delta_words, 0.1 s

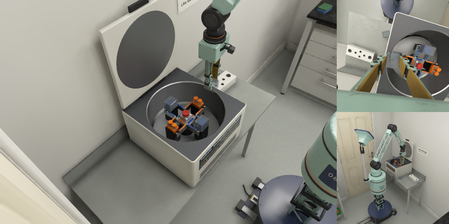R 148 849 886, 2 100 1, -57 1 -82, 44. Base. Camera 1167, -5 77 64, 100 6 0

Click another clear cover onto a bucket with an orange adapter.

R left 44 down 12 near 22 cw 6 tipleft 1 close 10
